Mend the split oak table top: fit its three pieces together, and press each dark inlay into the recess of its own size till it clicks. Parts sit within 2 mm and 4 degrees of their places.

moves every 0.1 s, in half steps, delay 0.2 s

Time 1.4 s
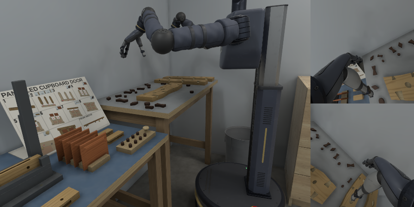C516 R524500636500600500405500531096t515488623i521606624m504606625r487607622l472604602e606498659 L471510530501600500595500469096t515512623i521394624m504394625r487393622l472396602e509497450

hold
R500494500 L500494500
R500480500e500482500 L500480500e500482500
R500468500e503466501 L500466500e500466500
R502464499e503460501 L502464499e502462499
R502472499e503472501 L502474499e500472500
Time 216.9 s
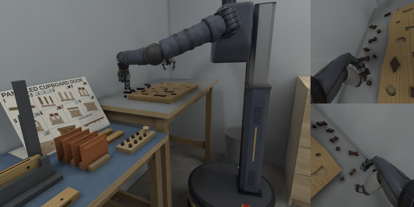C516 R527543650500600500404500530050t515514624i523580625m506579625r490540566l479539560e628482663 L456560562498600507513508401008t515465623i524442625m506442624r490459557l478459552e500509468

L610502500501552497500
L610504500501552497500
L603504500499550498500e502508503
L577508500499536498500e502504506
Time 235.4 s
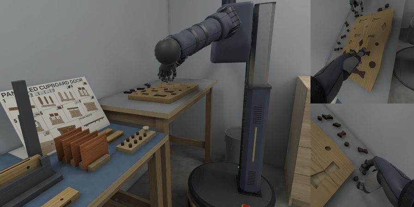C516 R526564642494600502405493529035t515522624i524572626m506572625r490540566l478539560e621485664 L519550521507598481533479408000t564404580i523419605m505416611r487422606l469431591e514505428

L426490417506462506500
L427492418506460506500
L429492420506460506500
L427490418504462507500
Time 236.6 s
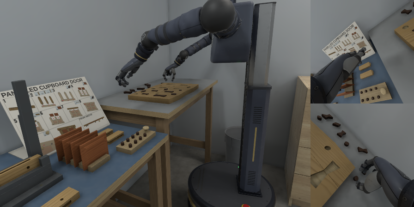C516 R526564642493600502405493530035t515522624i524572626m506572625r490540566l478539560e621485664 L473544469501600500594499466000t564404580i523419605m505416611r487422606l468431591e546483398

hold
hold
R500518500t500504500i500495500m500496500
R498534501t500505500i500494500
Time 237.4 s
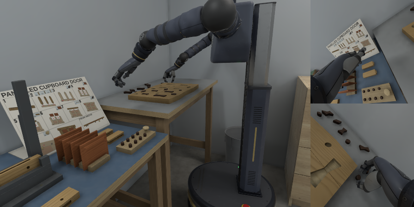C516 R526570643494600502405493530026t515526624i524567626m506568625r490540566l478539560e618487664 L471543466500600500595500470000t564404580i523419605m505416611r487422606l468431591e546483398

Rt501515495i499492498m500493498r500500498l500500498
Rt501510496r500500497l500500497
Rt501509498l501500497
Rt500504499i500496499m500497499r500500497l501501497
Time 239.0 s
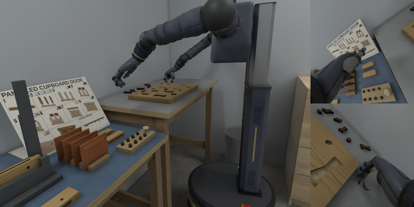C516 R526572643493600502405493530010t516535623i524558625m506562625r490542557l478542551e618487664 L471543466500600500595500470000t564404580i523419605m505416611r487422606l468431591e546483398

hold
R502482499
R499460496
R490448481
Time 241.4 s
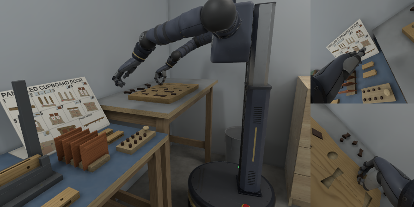C516 R508565609494600502405493530009t516536623i524557625m505562625r490543556l478542551e585495660 L471543466500600500595500470000t564404580i523419605m505416611r487422606l468431591e546483398

hold
R500504500
hold
hold
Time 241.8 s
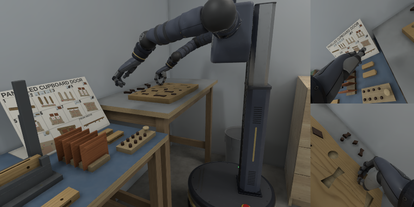C516 R508566608493600502405493530009t516535623i524557624m505561625r490543556l478542551e585495659 L471543466500600500595500470000t564404580i523419605m505416611r487422606l468431591e546483398

hold
R500500500t500506499i499498500m501496499
R500498500t499503499i499499500m501497499
Rt499502500i499499500m501498499r500500501l500500501
Rt499501500i499500500m500498499r500499502l501499502
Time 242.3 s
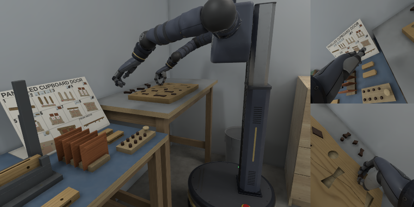C516 R508566608493600502405493530009t516535623i524558625m506562625r490543556l478542551e585495659 L471543466500600500595500470000t564404580i523419605m505416611r487422606l468431591e546483398

Rt499501500m500499499r500499503
Rt500501500m500499500r500499503l501499503
Rt500501500l500500501
Rt500501500m500499500r500500499
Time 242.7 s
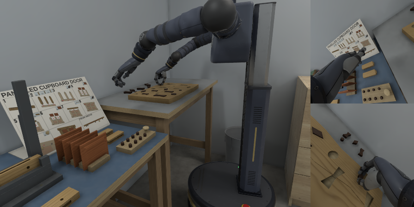C516 R508566608493600502405493530011t516534624i523558625m506562625r490542558l479541553e585495659 L471543466500600500595500470000t564404580i523419605m505416611r487422606l468431591e546483398

Rt500499500i500501500m500501500l500500498
Rt500498500i500502500m500502500
Rt500496500i500504500m500503500l500500499
Rt500497500i500503500
Rm500500499
Rt500498500m500499500
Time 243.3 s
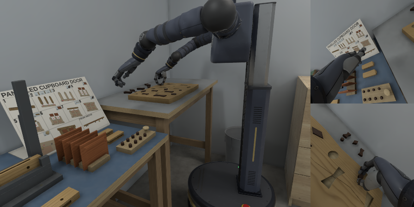C516 R508566608493600502405493530015t516532624i523561625m506565625r490542558l478540552e585495659 L471543466500600500595500470000t564404580i523419605m505416611r487422606l468431591e546483398

hold
Rt500498500
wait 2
R500496500
R500490500e499488503
R500484500i500502500r500500502l500500502
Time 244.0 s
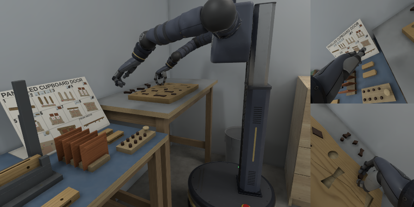C516 R508565608494600502405493530019t516529624i523562625m506565625r490542558l478541552e585495659 L471543466500600500595500470000t564404580i523419605m505416611r487422606l468431591e546483398

R500480500499502498500i500503500m500501500r500500503
R503470501496502491500i501502500r500500504l501499505
R508464497494500480500i501501500r500500503
R523466487491498472500t500499501l500500503
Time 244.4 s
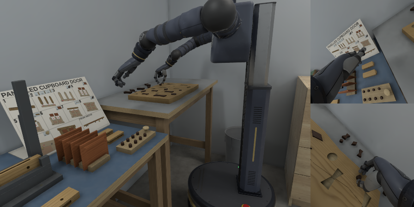C516 R508562608495600501405495530021t515529624i523565625m506565625r490542560l478540554e585493660 L471543466500600500595500470000t564404580i523419605m505416611r487422606l468431591e546483398

R535474480491500468500r500500502l500500502
R536484481490500466500
R526492485489500469500r500500502
R514498493494500480500r500499501l501500501
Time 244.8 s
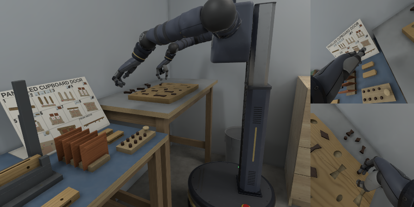C516 R514555605516599495406517530022t515528625i524565625m506566625r490542564l478540558e584488660 L471543466500600500595500470000t564404580i523419605m505416611r487422606l468431591e546483398

Rr500499501
hold
Rr500499501
R502500499i500501500
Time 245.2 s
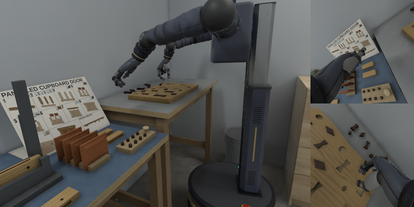C516 R517554604528596491409529529022t515528625i524565625m506566625r490541565l479540559e582486659 L470543466500600500595500470000t564404580i523419605m505416611r487422606l468431591e546483398

Rt515507500i501513501m500505502r500500502
R500500500t539524491i503540498m500528505r500498514l500499506
Rt548542476i502557487m500561496r496523546l496506528
Rt533554462i501559472m498571481r492574547l488539543
Rt502555456i500537476m498555472r492603511l479576521
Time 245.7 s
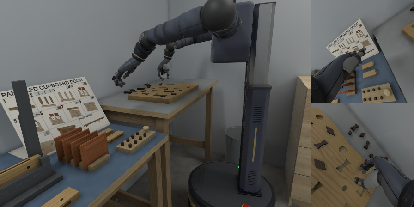C516 R517554603528596491409529529028t534536624i525582627m506575629r490539570l479539561e581486659 L471543466500600500595500470000t564404580i523419605m505416611r487422606l468431591e546483398

Rt490535471r496578484l484570499
Rt493513489i500504496m499507494r500529485l495538487
Rt498501500i499492506m500496504r501503498l500513490
Rt502498502i498471514m500478514r502488508l501502498
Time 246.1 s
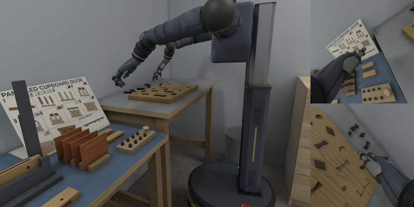C516 R517554604528596491409529529031t563600576i527641600m505650605r482636605l460608597e581486659 L471543466500600500595500470000t564404580i523419605m505416611r487422606l468431591e546483398

Rt502497503i497451509m500454514r503468512l504486507
Rt501497503i498454499m500446502r503450506l507464509
Rt501497502i499471491m500459493r502455495l507457500
Rt503498501r501475493
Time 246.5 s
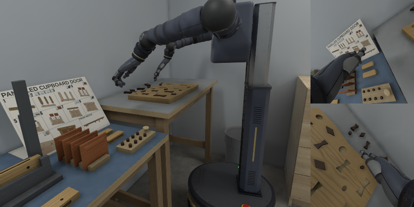C516 R517554604528596491409529529003t562600577i524609613m505625619r484625611l461614593e581486659 L471543466500600500595500470000t564404580i523419605m505416611r487422606l468431591e546483398

Rt502498501m500494496
Ri500499500r500497498l501495497
R500504500m500499499
R500522500e497502499
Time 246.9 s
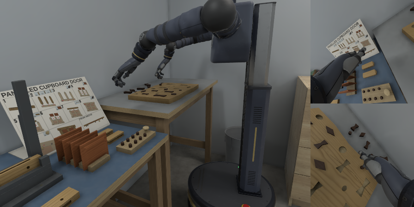C516 R517554604528596491409529529000t565596579i523581605m505585612r486581608l468572593e581486659 L471543466500600500595500470000t564404580i523419605m505416611r487422606l468431591e546483398

R500540500
R500540500
R502536499
R502536499
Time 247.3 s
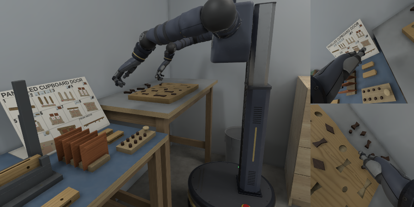C516 R517559604528596491409529529000t564596580i523580605m505584611r486579606l469569591e581487659 L471543466500600500595500470000t564404580i523419605m505416611r487422606l468431591e546483398

R502538499
R504542499
R507548500m500502502
R509544499m501505504
